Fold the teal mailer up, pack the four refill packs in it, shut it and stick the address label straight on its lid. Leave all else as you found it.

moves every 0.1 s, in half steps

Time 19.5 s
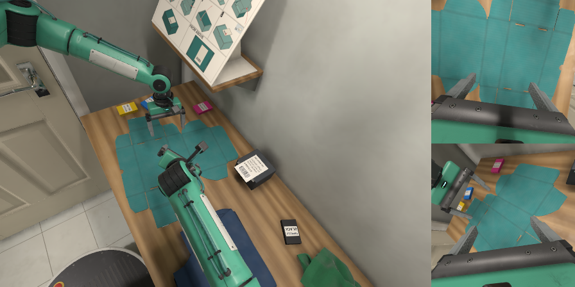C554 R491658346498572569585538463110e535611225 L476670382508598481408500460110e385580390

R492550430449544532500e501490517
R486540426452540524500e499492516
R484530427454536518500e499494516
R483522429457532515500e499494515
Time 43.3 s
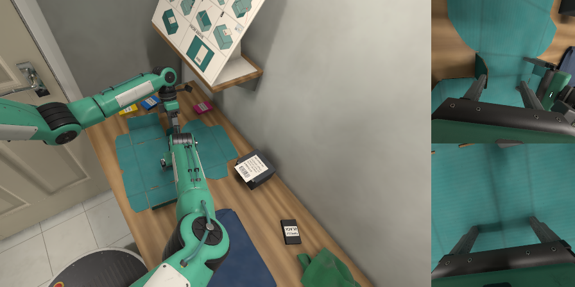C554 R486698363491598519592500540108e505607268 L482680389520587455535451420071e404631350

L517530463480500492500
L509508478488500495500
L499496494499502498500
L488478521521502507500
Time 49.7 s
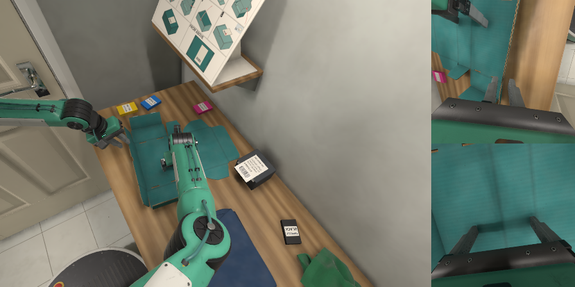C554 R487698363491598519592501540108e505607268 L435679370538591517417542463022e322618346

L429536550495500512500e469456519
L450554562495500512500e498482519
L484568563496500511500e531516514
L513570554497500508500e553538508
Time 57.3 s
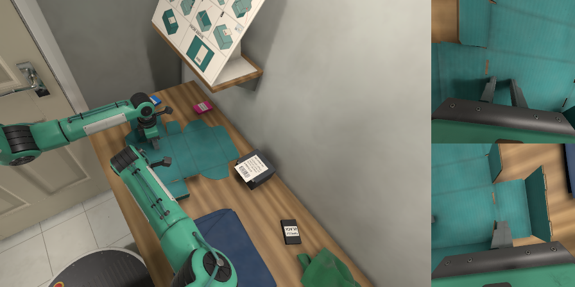C554 R472686334528595512540500408000e511617254 L463698383516598489537484409029e376642338

R529432486495502509500e543474483 L498520496
R554456520490502516519e533472495
R574482542488500521500e524474504
R581500552490500525517e514478511
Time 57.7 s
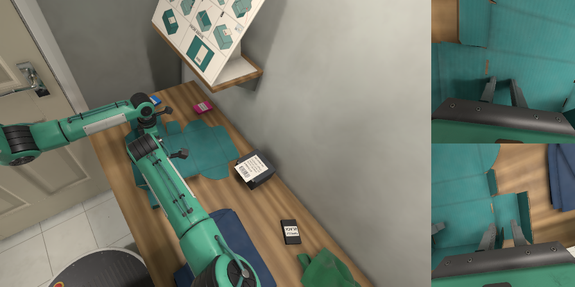C554 R483676336518598507539499408031e519611252 L463698383516598489537484409029e376642338

R584504555489500528500e502478519
R583506553489500528512e493478528
R572516547487500528500
R560528537486500531500
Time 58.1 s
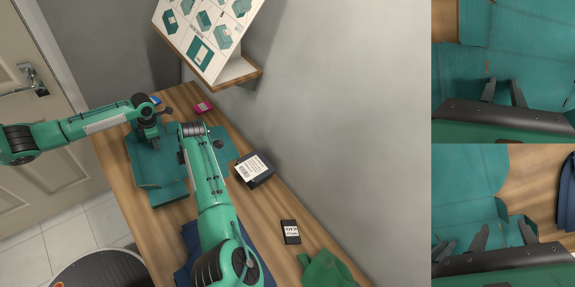C554 R500678347496600498539499408060e517606259 L463698383515598489537484409029e376642338

R536520523491500522500
hold
hold
hold
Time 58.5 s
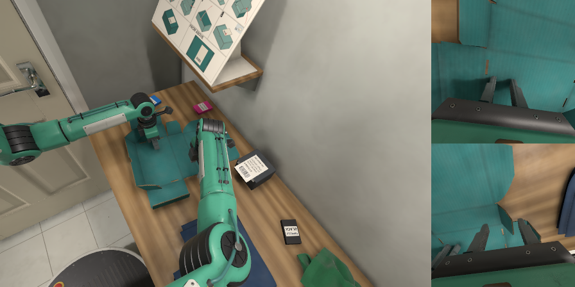C554 R505681350486599494540500408060e513605263 L463698383516598489537484409029e376642338

hold
hold
hold
R501502502
hold
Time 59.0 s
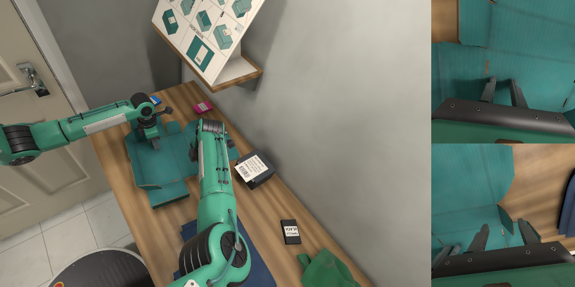C554 R505681351486599494540500408060e513605264 L463698383516598489537484409029e376642338

hold
hold
R493526499498502505495 L500520496
R489548501496502511500 L501522497
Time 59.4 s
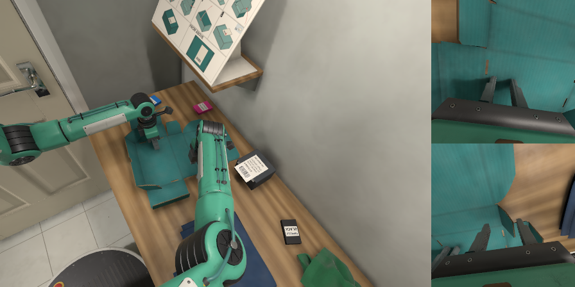C554 R504685350483598493539500408055e511606264 L463698383515598489537484409029e376642338

R489538505497502508495 L501522497497502499500
R492514511 L504522498
R495502509500500500495
hold
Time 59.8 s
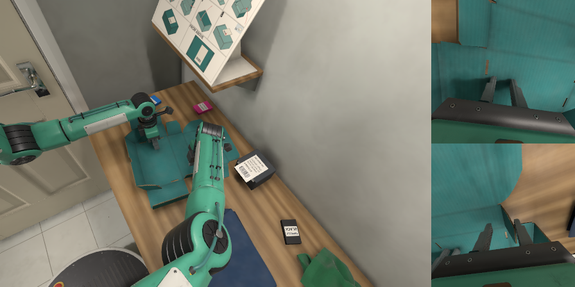C554 R502688352481598492538500408045e505606269 L463698383514598488537484409029e377642339

R502502499500500500495
R502502499
R502500499500500500495
hold
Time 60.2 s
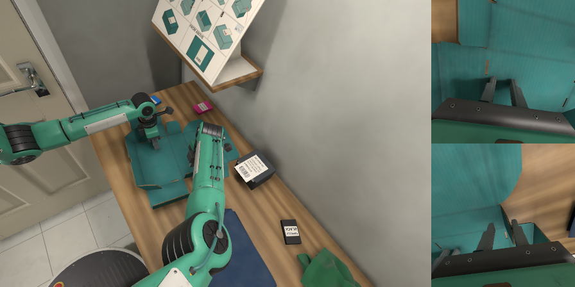C554 R502688352481598492538500408035e505606268 L463698383514598488537484409029e377642339

R502500499500500500495
hold
R500500500500500500495
hold
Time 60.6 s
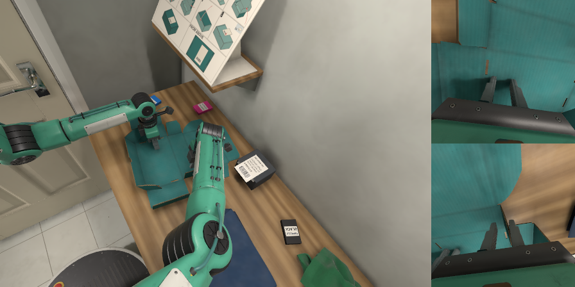C554 R502688352481598492538500408025e505606268 L463698383514598488537484409029e377642339

R500500500500500500495
hold
R501502502500500500495
hold
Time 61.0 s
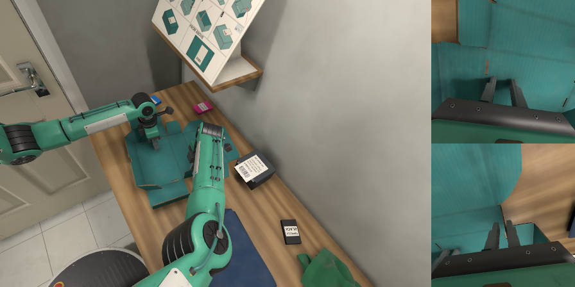C554 R502689352481598492538500408015e505606268 L463698383514598488537484409029e377642339

R500500500500500500495
hold
R502500499500500500497
hold
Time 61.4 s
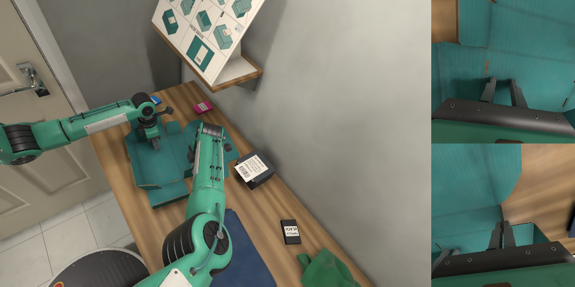C554 R502688352481598493538500408005e505606268 L463698383514598488537484409029e377642339

R500500500500500500497
hold
hold
R500500500499500498500
R493494499504500489500
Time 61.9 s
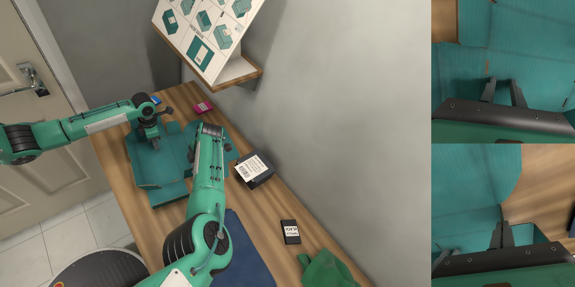C554 R502688352481598492538500408002e505606268 L463698383514598488537484409029e377642339

R484486494511500477505
R478484491514500473500
R473484491512498474500e526502476 L503522496
R469486491512498474500e520498486
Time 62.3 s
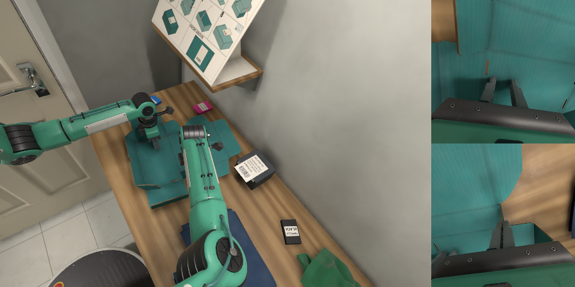C554 R499686350503600501538500407003e512608261 L463698383514598489537484408029e377642339

R467488492512498474500
R465492492512498474500
R465496492512496474500
R463498493514496473500
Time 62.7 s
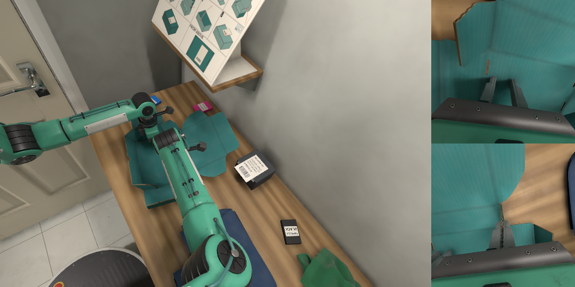C554 R494685348525596509537499407003e514609259 L463698383514598489537485408030e377642339

R463500493515496475505
R463506493513496476500
R463510493510496475500
R466516494512496474500e474512510
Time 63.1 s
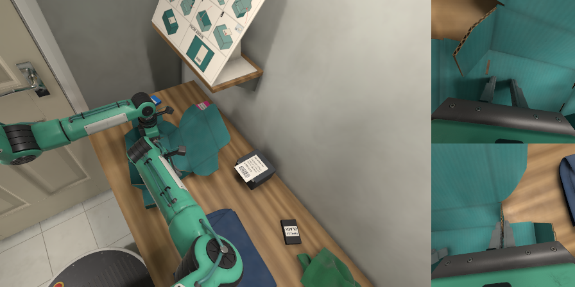C554 R489685345546587517537499407004e510611260 L463698384514598489537485408030e377642339

R469520495513496476500e472512511
R473526495513494476500e468516511
R476528496511494477500
R479534497508496485500
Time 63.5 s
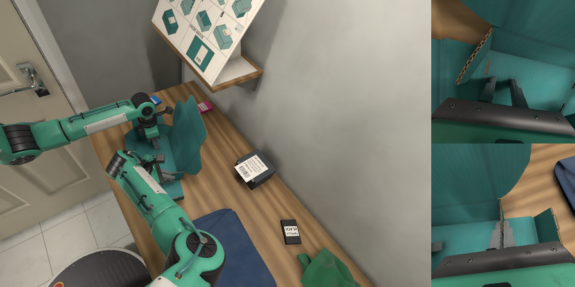C554 R483688343563573525537500407004e503614263 L463698384515598490537485408030e377642339

R482534500504496494500 L503514492
R490526503502496499500 L501478493497502495500
L498434492500502491509
L488404497508500485500e461502492
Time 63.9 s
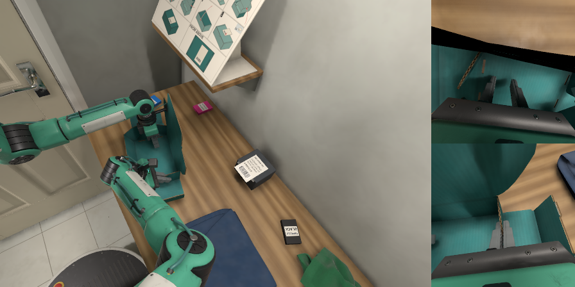C554 R480692344565571527538501408003e500617263 L463692383517598489536484408038e374642339

L474400497515498477520
R503506496 L462428500524496466500
L457458508530496457518
R503506496499500498505 L456482510533496453500
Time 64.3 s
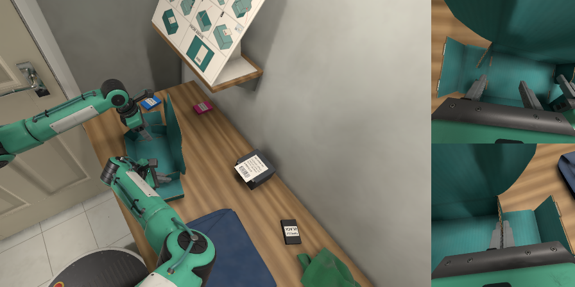C554 R480692343565571528539501408003e500617263 L456677384540591506536491407075e356643331

L458496514532494456511
L480518519528494462500
L504534522522496472500e486508449
L509526514513498485500
